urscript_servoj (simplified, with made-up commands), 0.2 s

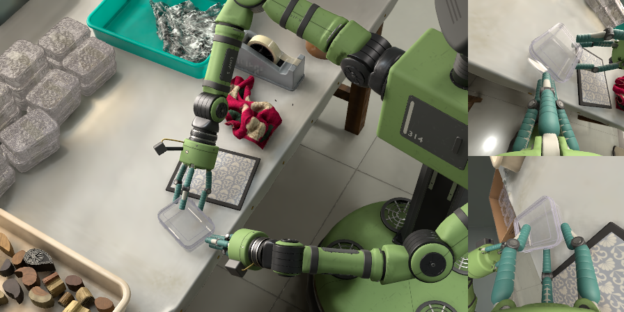R joints -8 105 -28 113 -63 0 0, 486 -396 40, 74 27 -62, 5 -93 -35, 57. L joints 55 -14 -58 52 76 -47 19, 516 -289 25, 9 -85 -53, -40 -52 76, 6. Torso joints 598. Camera 1066 294 1423, -44 -40 -80, -65 76 -3
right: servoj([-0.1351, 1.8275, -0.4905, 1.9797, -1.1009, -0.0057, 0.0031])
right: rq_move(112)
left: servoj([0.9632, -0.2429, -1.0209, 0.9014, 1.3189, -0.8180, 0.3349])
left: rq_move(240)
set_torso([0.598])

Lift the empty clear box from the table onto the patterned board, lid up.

right: servoj([0.1520, 1.8779, -0.7012, 2.0644, -1.0705, 0.0454, 0.0031])
right: rq_move(119)
left: servoj([0.9927, -0.2371, -1.0348, 1.0103, 1.2807, -0.8561, 0.4548])
left: rq_move(235)
